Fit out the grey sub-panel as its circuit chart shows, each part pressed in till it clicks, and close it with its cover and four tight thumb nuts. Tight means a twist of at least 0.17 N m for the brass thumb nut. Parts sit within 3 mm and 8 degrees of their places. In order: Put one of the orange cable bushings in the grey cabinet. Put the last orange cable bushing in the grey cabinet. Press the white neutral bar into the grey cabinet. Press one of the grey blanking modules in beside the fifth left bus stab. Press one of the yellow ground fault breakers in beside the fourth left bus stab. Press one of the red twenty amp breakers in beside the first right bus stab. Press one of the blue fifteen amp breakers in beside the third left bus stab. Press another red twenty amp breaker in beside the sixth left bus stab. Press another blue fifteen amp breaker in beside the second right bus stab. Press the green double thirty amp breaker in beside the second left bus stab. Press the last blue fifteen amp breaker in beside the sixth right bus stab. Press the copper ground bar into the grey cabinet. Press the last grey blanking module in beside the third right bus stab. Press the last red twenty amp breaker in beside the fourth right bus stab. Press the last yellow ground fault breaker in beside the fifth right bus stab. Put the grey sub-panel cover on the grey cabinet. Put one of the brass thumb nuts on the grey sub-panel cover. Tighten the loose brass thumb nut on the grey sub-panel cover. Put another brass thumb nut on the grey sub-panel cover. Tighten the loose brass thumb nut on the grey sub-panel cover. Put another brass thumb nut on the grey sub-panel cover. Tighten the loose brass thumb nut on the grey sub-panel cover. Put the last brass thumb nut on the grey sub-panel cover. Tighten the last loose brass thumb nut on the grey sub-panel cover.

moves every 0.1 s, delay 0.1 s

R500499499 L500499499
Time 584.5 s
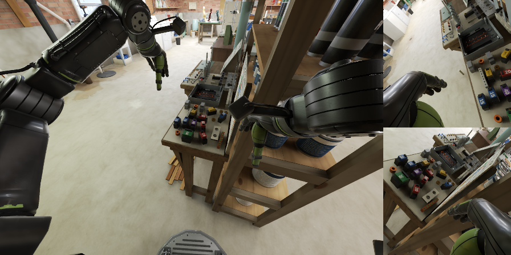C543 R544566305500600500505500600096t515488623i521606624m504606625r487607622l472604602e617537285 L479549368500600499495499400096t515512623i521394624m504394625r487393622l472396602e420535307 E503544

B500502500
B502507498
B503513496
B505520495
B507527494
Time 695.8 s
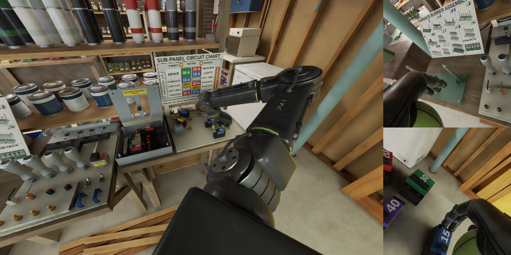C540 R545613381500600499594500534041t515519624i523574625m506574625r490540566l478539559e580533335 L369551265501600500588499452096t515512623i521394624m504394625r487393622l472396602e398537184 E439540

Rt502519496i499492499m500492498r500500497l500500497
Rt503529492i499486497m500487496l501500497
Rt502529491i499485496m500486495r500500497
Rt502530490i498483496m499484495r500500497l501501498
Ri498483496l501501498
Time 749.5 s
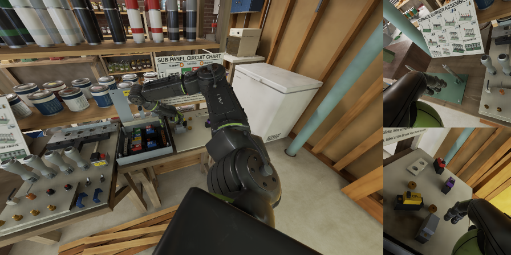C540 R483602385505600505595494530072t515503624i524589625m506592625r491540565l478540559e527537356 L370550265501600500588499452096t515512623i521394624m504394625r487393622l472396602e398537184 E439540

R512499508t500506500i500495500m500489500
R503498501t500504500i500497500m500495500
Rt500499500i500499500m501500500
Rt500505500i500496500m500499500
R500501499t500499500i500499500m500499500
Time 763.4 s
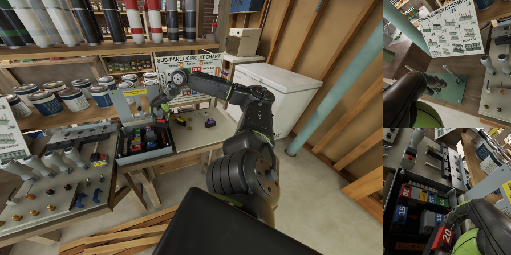C540 R467591374501600501400501505034t515523624i523572625m506572625r490542556l478541551e564553349 L369551265501600500588499452096t515512623i521394624m504394625r487393622l472396602e398537184 E439540

R467514478500473502500
R485517490500483501500
R496511496499492501500
hold
R501499499500500500500
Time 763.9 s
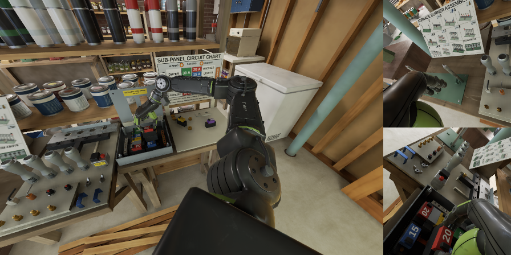C540 R455598366500600500405499469034t515523624i523572625m506572625r490542556l478541551e550546354 L370551265501600500588499452096t515512623i521394624m504394625r487393622l472396602e398537184 E439540

hold
R500500499
R500504500501500499500
R500509500501500497500
R500512500501500497500
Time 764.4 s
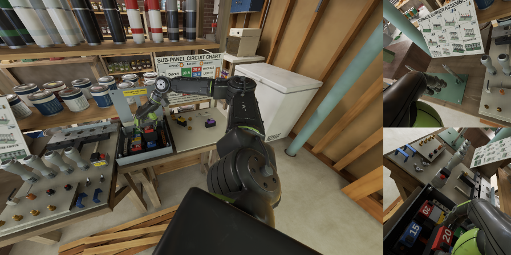C540 R455600367501600501405501469034t515523624i523572625m506572625r490542556l478541551e549546355 L369551265501600500588499452096t515512623i521394624m504394625r487393622l472396602e398537184 E439540

R500513500
R500514500
R499513500
R499510500
R499508500
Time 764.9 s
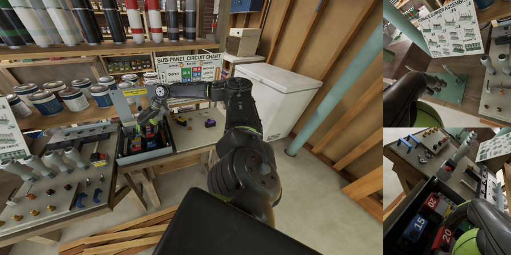C540 R455608367503600501405503469034t515523624i523572625m506572625r490542556l478541551e547547355 L369551265501600500588499452096t515512623i521394624m504394625r487393622l472396602e398537184 E439540

R500506499
R500505499
R500505499e498498500
R501505499e499498500
R500503499e499499500
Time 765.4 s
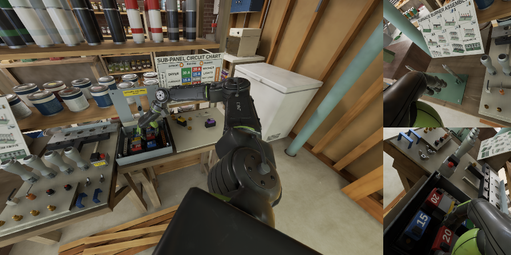C540 R455612368503600501405503469034t515523624i523572625m506572625r490542556l478541551e546547355 L369551265501600500588499452096t515512623i521394624m504394625r487393622l472396602e398537184 E439540

R501504499
R501504499
R501505499
hold
hold
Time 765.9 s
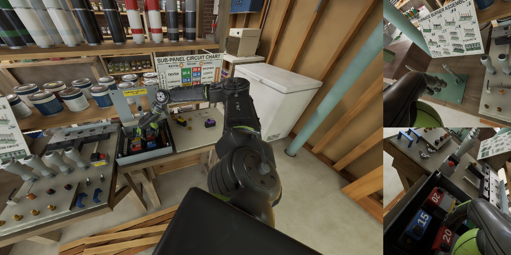C540 R454613368502600501405503469034t515523624i523572625m506572625r490542556l478541551e545547356 L369551265501600500588499452096t515512623i521394624m504394625r487393622l472396602e398537185 E439540

R501502499t501516496i500491498m500492498
R501500499t500501500i500500501m500500501
Rt500498500i500502500m500502500
Rt500497500i499504500m500504500
Rt500497500i500504500
Ri500503500m500503500
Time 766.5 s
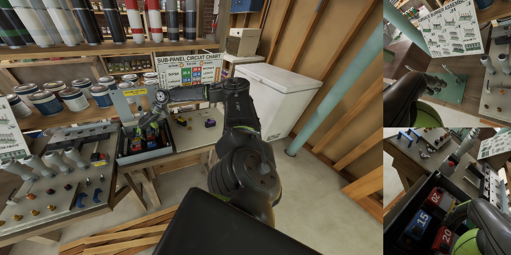C540 R455613368503600501405503469039t515520624i523573626m506574625r490542556l478541551e545547356 L369551265501600500588499452096t515512623i521394624m504394625r487393622l472396602e398537185 E439540

Ri500503500m500503500
R501497498t500497500i500505500m500505500r500499502l500499501
R501484498t500498500i500505500m500506500r500500504l500499503
R502469501500502500500i500502500r500499503
R515468514500512500500i500499500m500499500r500499506l501499505
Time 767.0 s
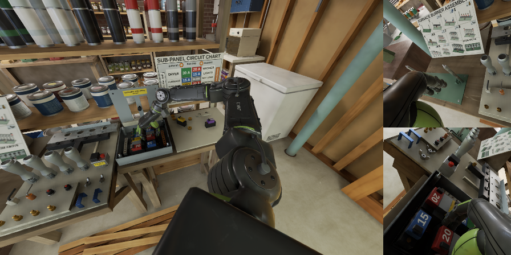C540 R455610368503600501405503469048t515516624i523579625m506579625r490542558l478541552e546547355 L369551265501600500588499452096t515512623i521394624m504394625r487393622l472396602e398537184 E439540

R529476528500523501500
R538488538500528501500r500499505l500500503
R541497544500529501500r500500502l500500502
R542502546500529500500r500500502l500500502
R542504545500530500500
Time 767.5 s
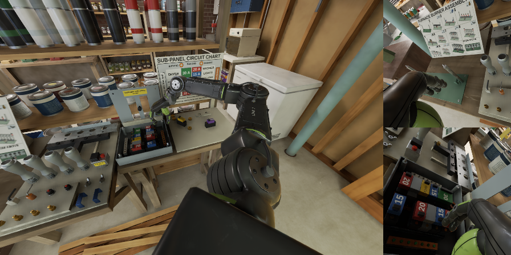C540 R469600384501600500400501508047t515516624i523578625m506578625r490540565l478540558e561552351 L369550265501600500588499452096t515512623i521394624m504394625r487393622l472396602e398537184 E439540

R539503542500528501500t500501500
R536502538500525501500e512510492
R528502528501519500500e506507496
R518501518501512499500e502504498
R508499509501506500500
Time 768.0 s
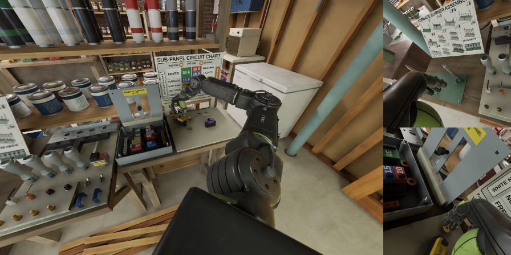C540 R489602406499600500416500554047t515516624i523578625m506578625r490540566l478540559e569557346 L369550265501600500588499452096t515512623i521394624m504394625r487393622l472396602e398537184 E439540

R502499501
hold
R500498498500500499500
hold
hold
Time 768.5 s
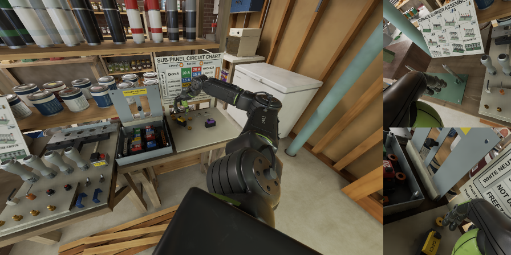C540 R492603409500600500419500558047t515516624i523578625m506578625r490540566l478540559e569558346 L369551265501600500588499452096t515512623i521394624m504394625r487393622l472396602e398537184 E439540

R499511500
R498522500
R499524500
R500521499t500505500i501494500m500495500
R500511499t500512500i501488500m500489500
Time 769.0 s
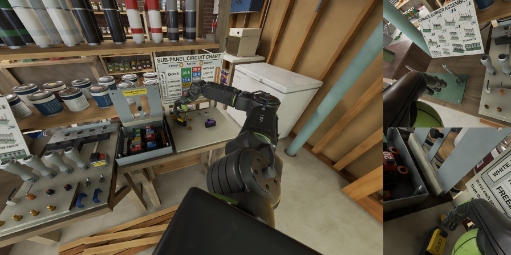C540 R491611409500600500419500558047t515516624i523578625m506578625r490540566l478540559e569557347 L369551265501600500588499452096t515512623i521394624m504394625r487393622l472396602e398537184 E439540

R500502499i500489500m500489500
Rt501506499i499498499m500499499r500500499
Rt502519495i498494498m500495497r500500497l501500498
Rt503531490i498488496m500490495
Ri498486496m500487495r500500497l501501497
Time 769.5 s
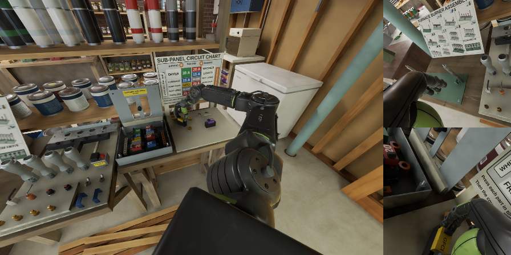C540 R491614409500600500419500558035t515523624i523573625m506573625r490540564l479540558e568557347 L369551265501600500588499452096t515512623i521394624m504394625r487393622l472396602e398537184 E439540

Rt503531489i498481495m500483495r500500497
Rr500500497l500500498
Rm499484495r500500497l500500498
Rl500500498
R500497498r500501497l500501498
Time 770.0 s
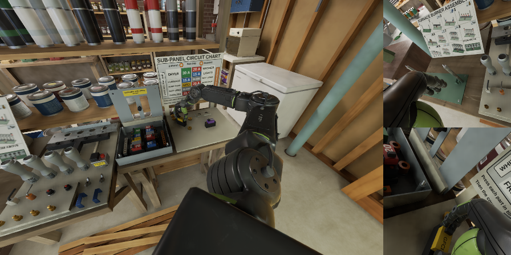C540 R491614409500600500419500558034t515523624i523572625m506572625r490540560l479540554e568557347 L369551265501600500588499452096t515512623i521394624m504394625r487393622l472396602e398537184 E439540

R501488498
R501476498r500501498l500501498
R501464498
R500457497500504500500
R496460492499517499500r500501499l500500499
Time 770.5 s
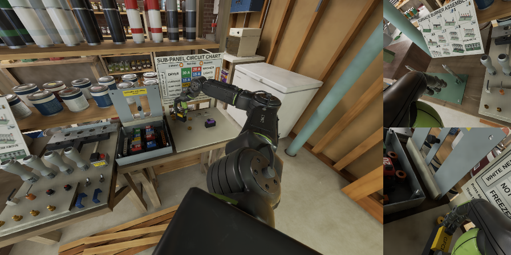C540 R491603409500600500419500559034t515523624i523572625m506572625r490541557l478542552e569557346 L369551264501600500588499452096t515512623i521394624m504394625r487393622l472396602e398537184 E439540

R490468484499530499500
R484479476500537499500
R479488469500539499500
R476495466500539499500
R475498465500539499500t502531489r499501499
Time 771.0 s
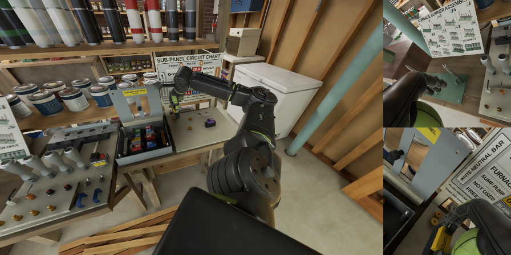C540 R483590398500600500467500594034t515523624i523572625m506572625r490542556l478542551e565554349 L369551265501600500588499452096t515512623i521394624m504394625r487393622l472396602e398537184 E439540

R475499463499540499500e451471516
R475499463499540499500e445467513
R475498463499540499500e440471509
R476500463499540498500e436477504
R475501463499540498500e435477498
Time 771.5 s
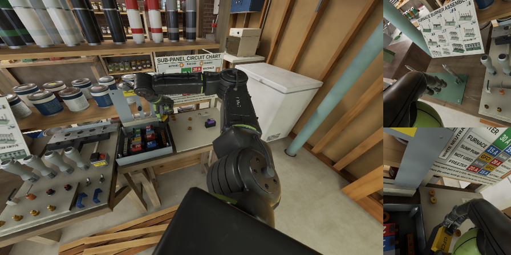C540 R468590377499600500547500588034t514523624i523572625m506572625r489543556l478542551e534538356 L369551265501600500588499452096t515512623i521394624m504394625r487393622l472396602e398537184 E439540

R475503463499540498500e438476492
R477507465499539499500e443479488
R480511469499537499500e451488487
R488514480499529499500e467499491
R496514491499519500500i499483495
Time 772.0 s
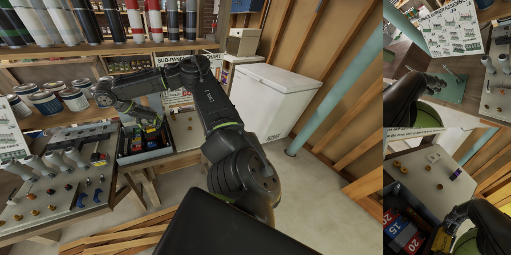C540 R458594362500600501590500543034t514523624i523572625m506572625r489543556l478542551e510529352 L370551265501600500588499452096t515512623i521394624m504394625r487393622l472396602e399537184 E439540

R500508498499510500500
R501502499
hold
hold
R499502501502500500500
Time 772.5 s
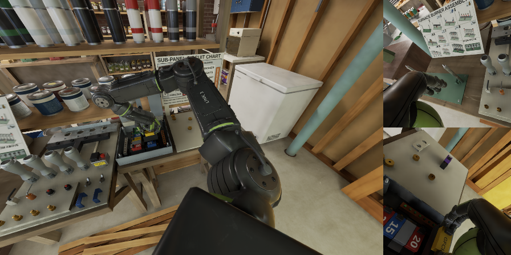C540 R457598361500600500595500531034t514523624i524572625m506572625r489543556l478542551e506531351 L370550265501600500588499452096t515512623i521394624m504394625r487393622l472396602e398537184 E439540

R497506502503501499500
R498511501
R500513500501500499500
R500517498
R500522498
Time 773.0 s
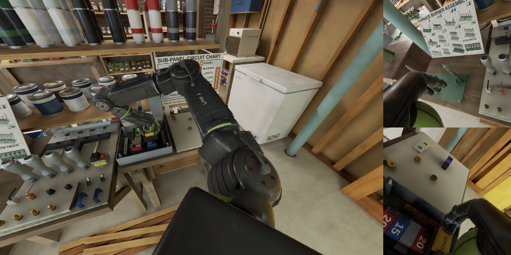C540 R456600363501600504595498530034t515523624i524572625m506572624r489543556l478542551e503532351 L370550265501600500588499452096t515512623i521394624m504394625r487393622l472396602e398537185 E439540

R501525497
R501528496
R500500501500500500500
hold
Rt504531490i498483496
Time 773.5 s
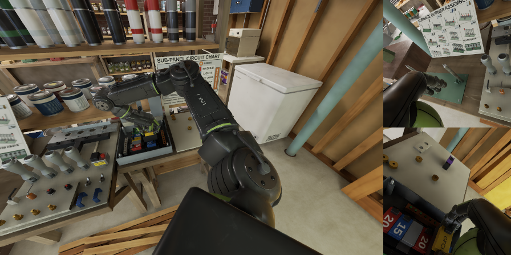C540 R455600364500600504595499530034t514523623i524572625m506573624r489543556l478542551e503533351 L369551265501600500588499452096t515512623i521394624m504394625r487393622l472396602e398537185 E439540

R501500499
hold
hold
R501498499501500501500
R502500497502500501500
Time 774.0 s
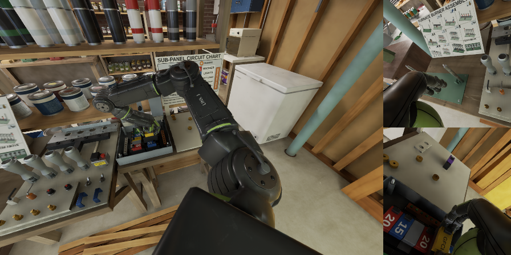C540 R456601364501600504595498530034t514523624i524572625m506572624r489543556l478542551e503533351 L370550265501600500588499452096t515512623i521394624m504394625r487393622l472396602e398537185 E439540

R502501496503500501500
R502501496503500501500
R502501497503500501500
R502502497
R501503496e498496498
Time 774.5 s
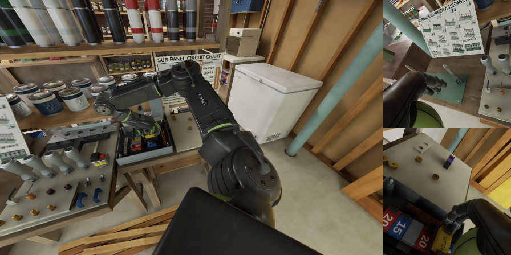C540 R456603363499600509596498530034t514523624i524572625m506572625r489543556l478542551e504533351 L370550265501600500588499452096t515512623i521394624m504394625r487393622l472396602e398537184 E439540

R501503496e494489495
R501503497e494490495
R501503499
R500503500
R500503500
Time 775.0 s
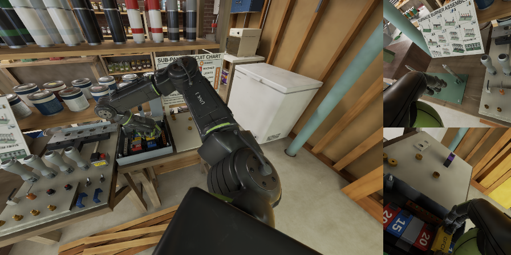C540 R457606362499600509596498530034t515523624i524572625m506572625r489543556l478542551e503531350 L370551265501600500588499452096t515512623i521394624m504394625r487393622l472396602e399537184 E439540

hold
hold
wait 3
R501499500
hold
hold
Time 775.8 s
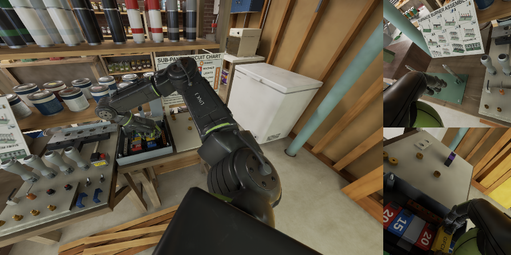C540 R456607362499600509596498530034t515523624i524572625m506572625r489543556l478542551e502531350 L370551265501600500588499452096t515512623i521394624m504394625r487393622l472396602e398537184 E439540

R501502499
R501505499
R501506499
R501506499501500500500e495500498
R500506499e494498497
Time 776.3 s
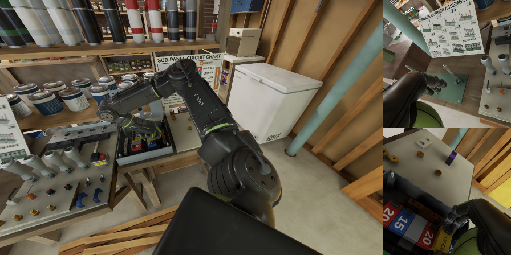C540 R457609362499600509595498530034t515523624i524572625m506572625r489543556l478542551e502532350 L370551265501600500588499452096t515512623i521394624m504394625r487393622l472396602e398537184 E439540

R500505498t504532489m500484494e494498497
R501504499e495499498
R501504499e496499498
R501505499e496500498
R500506500e497502499
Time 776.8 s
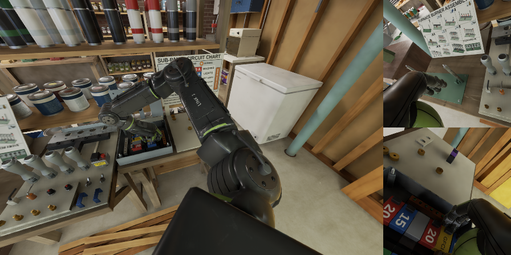C540 R457612363499600510595498530034t515523624i524572625m506572625r489543556l478542551e500531349 L370551265501600500588499452096t515512623i521394624m504394625r487393622l472396602e398537185 E439540

Re497502499
hold
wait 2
R501504500t502517496i499492498m500491497
R501502500t501500500i500499500m500499500
Rt500498500i500502500m500502500
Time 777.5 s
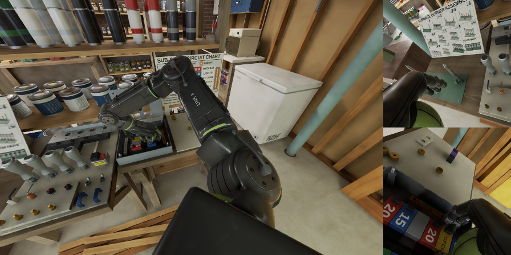C540 R456612363499599510595498530034t515523624i525572625m506572625r489543556l478542551e499530349 L369550265501600500588499452096t515512623i521394624m504394625r487393622l472396602e398537185 E439540

Rt500496500i500504500m500504500
Rm500503500
R501499499
R501489499i500499500
R501478499i500499500
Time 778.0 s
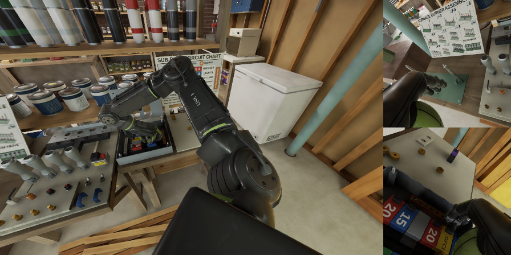C540 R456612363499600510595498530041t515520624i525576625m506575624r489543556l478542551e499530348 L370550265501600500588499452096t515512623i521394624m504394625r487393622l472396602e398537185 E439540

R501474499t500498500m500499500r500499502l500499501
R502477498t500499500i499500500r500498506l501498505
R501486498r500499505l501499504
R500495499m500500501l501498504
Rr501498503l501498503
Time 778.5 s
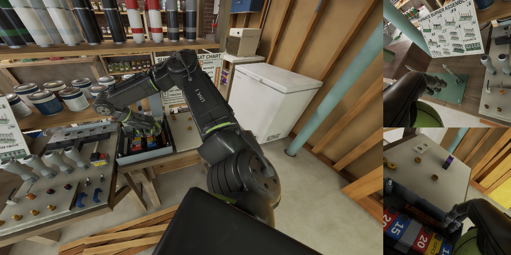C540 R457601362499600510596498529043t515518624i524575625m506575625r490541561l478540555e502526348 L370550265501600500588499452096t515512623i521394624m504394625r487393622l472396602e398537185 E439540

Rr501498504l501499503
Ri500501500r500500501l500500501
Rt500497501i499505501m500496498r499502500l500501501
Rt500488502i497515502m499482487r499502500
Rt500479501i495520501m499470468r500500502
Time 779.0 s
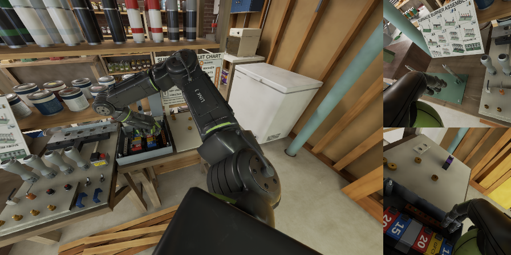C540 R457602362499600510596498529044t515517624i523577625m506575625r490540563l479539558e502526348 L370550265501600500588499452096t515512623i521394624m504394625r487393622l472396602e398537184 E439540

Rt501476498i495523497m500476459l500500501
Rt501482497i495515496m501488468
Rm501498483r500500501
Rm500499492
Ri499501500m500500496
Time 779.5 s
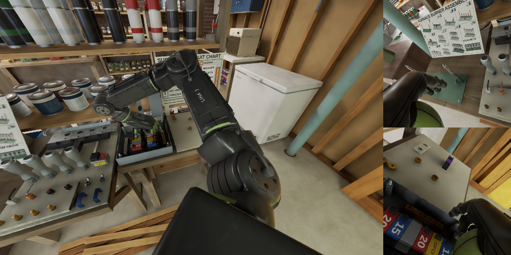C540 R457602362499600510596498529071t515489623i516605624m506544578r490541565l478539559e502526348 L370550265501600500588499452096t515512623i521394624m504394625r487393622l472396602e398537184 E439540

hold
hold
hold
hold
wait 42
R500497499502494501500
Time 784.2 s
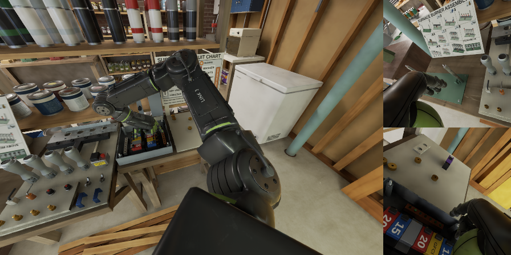C540 R457602362499600510596498529072t515487623i515606624m506544574r490541566l478539559e502526348 L370550265501600500588499452096t515512623i521394624m504394625r487393622l472396602e398537184 E439540

R500495500504487501500
R500493500506480501500e507489498
R500491500508475501500t500511502i500490502e511490500
R499490500510472500500t500517502i500482502e515500505
R498491502511471500500t500515501i500484501e517507508
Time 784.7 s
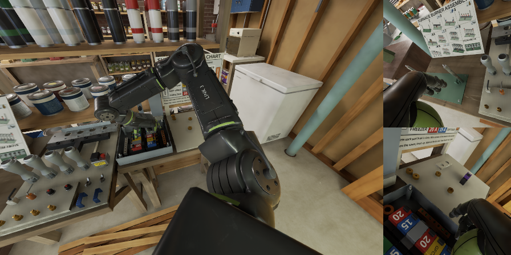C540 R456599363493598518580495559063t516493624i515600625m506544574r490541566l478539559e506522348 L370551265501600500588499452096t515512623i521394624m504394625r487393622l472396602e398537185 E439540

R498492504511471498500t500511500i500488500e518510509
R497492504511471497500t500510500i500489500e519511509
R497493504512472496500t500513500i500488500e518512508
R497492504513472496500t500512500i500488500e520514508
R497493505513472494500t500510500i500495500e522516508
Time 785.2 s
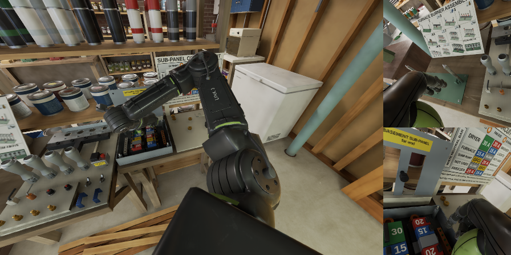C540 R453595366485594532536475590031t516514625i515577626m506544574r490541566l478539559e516528352 L370551265501600500588499452096t515512623i521394624m504394625r487393622l472396602e398537184 E439540

R496494505513472493500t500498500e525519508
R496495506513473492500t500506498i501490498m500500499r500500499e526524507
R496495507514474491500t500503500i500497500m500499500r500499500e528527506
R496496507514474491500t500509499i500493499m500500499e529526503
R496497507514475490500t499500501i499503501m500500501r500500501e530520501
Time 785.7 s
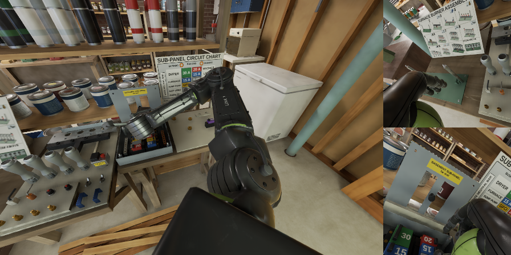C540 R450592369480587545482452586018t516523624i516569625m506543574r490540566l478539559e530539356 L370551265501600500588499452096t515512623i521394624m504394625r487393622l472396602e398537184 E439540

R496497507515475488500e530518499
R496497507515475487500
R496497507515476487500t500499500
R496499507515477486500
R495499506516478485500
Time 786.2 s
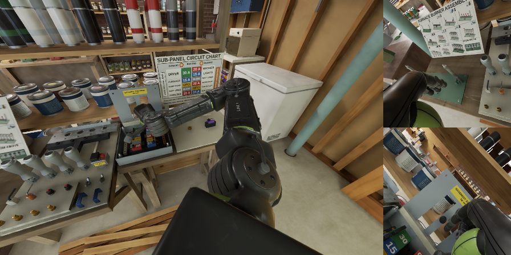C540 R448591374476578557436443552020t515522625i515571626m506543575r490540566l478539559e546547356 L369550265501600500588499452096t515512623i521394624m504394625r487393622l472396602e398537184 E439540

R495499506516479484500
R496500507516480483500
R496500507516480482500
R496500506517480482500
R496500506517481481500
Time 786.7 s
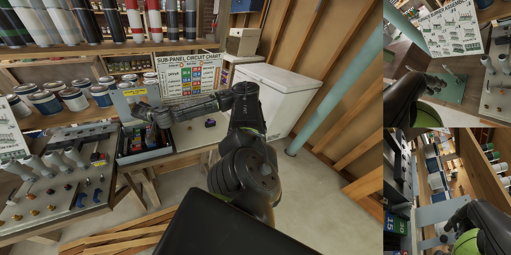C540 R445591378475567570408461505020t515522625i515571626m506543575r490540566l478539559e553550354 L369551265501600500588499452096t515512623i521394624m504394625r487393622l472396602e398537184 E439540

R496501506517483480500
R495501506517483480500
R496501506518484479500e494500503
R497502506518485478500
R497503506518486478500
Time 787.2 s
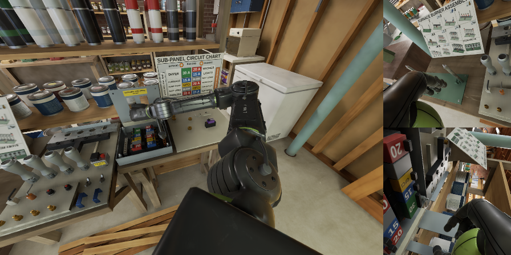C540 R443593383473551582405502468020t515522625i515571626m506543575r490540566l478539559e553549354 L369551265501600500588499452096t515512623i521394624m504394625r487393622l472396602e398537184 E439540

R496501506518487478500
R496502506518488477500
R496503506519489477500e480494504
R496503506519490476500e479497504
R497503506518491476500e476494503
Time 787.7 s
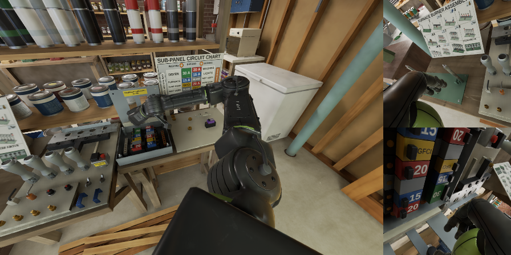C540 R440594388472533590426553458020t515522625i515571626m506543575r490540566l478539559e544546356 L369551265501600500588499452096t515512623i521394624m504394625r487393622l472396602e398537184 E439540

R497503506518492476500
R497502506519493476500
R496503506519495476500e470496501
R496503506518496475500e468497500
R497504506517497476500e471503500
